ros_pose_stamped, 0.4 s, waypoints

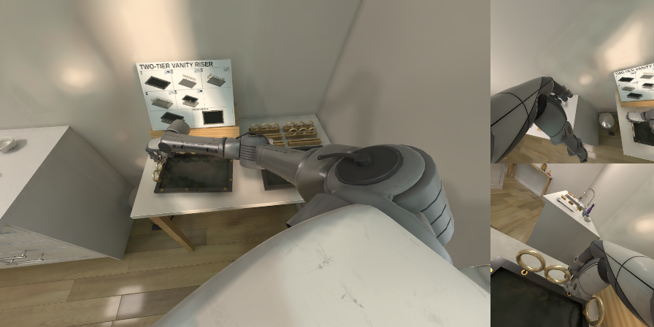R 785 -47 954, 12 11 -99, 68 71 17, 2, tips 17 39 134, 25 57 135, 7 56 135, -11 51 131. L 667 133 1705, 0 0 -100, -100 0 0, 104, tips 9 10 133, 25 -112 135, 6 -113 135, -11 -113 131. Base. Head -38 52. Camera 117 -45 1622, 48 -37 -79, -61 -79 0
right_pose: {position: {x: 0.7847, y: -0.0473, z: 0.9537}, orientation: {x: 0.370, y: 0.925, z: 0.075, w: 0.037}}
right_gripper: {position: 0.0016}
right_thumb: {thumb_x: 0.0166, thumb_y: 0.0386, thumb_z: 0.1340}
right_index: {index_x: 0.0246, index_y: 0.0569, index_z: 0.1352}
right_middle: {middle_x: 0.0069, middle_y: 0.0560, middle_z: 0.1353}
right_ring: {ring_x: -0.0110, ring_y: 0.0514, ring_z: 0.1314}
left_pose: {position: {x: 0.6667, y: 0.1332, z: 1.7052}, orientation: {x: 0.707, y: -0.707, z: -0.002, w: 0.001}}
left_gripper: {position: 0.1037}
left_thumb: {thumb_x: 0.0088, thumb_y: 0.0100, thumb_z: 0.1331}
left_index: {index_x: 0.0249, index_y: -0.1125, index_z: 0.1348}
left_middle: {middle_x: 0.0065, middle_y: -0.1126, middle_z: 0.1353}
left_ring: {ring_x: -0.0113, ring_y: -0.1133, ring_z: 0.1313}
base: {forward: 0.0000, left: 0.0000, turn_left: 0.000}
head: {pan: -0.657, tilt: 0.915}

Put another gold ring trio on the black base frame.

right_pose: {position: {x: 0.7851, y: -0.0475, z: 0.9512}, orientation: {x: 0.370, y: 0.925, z: 0.075, w: 0.036}}
right_gripper: {position: 0.0000}
right_thumb: {thumb_x: 0.0136, thumb_y: 0.0506, thumb_z: 0.1300}
right_index: {index_x: 0.0234, index_y: 0.0508, index_z: 0.1335}
right_middle: {middle_x: 0.0060, middle_y: 0.0490, middle_z: 0.1313}
right_ring: {ring_x: -0.0110, ring_y: 0.0517, ring_z: 0.1313}
left_pose: {position: {x: 0.6670, y: 0.1335, z: 1.7052}, orientation: {x: 0.707, y: -0.707, z: -0.001, w: 0.000}}
